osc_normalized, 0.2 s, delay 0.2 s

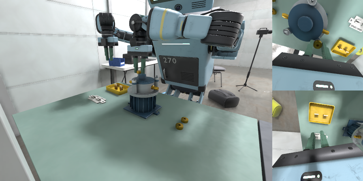R 429 -297 221, -1 0 -100, -30 95 0, 18. L 440 -51 180, 0 -1 -100, 14 -99 0, 28. Base. Camera 915 335 311, -71 -61 -36, -65 76 -1

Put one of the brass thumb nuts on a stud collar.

[0.000, 0.000, 0.000, 0.000, 0.000, 0.000, 0.68, 0.000, 0.001, 0.003, 0.004, 0.001, -0.615, 0.60, 0.000, 0.000, 0.000]
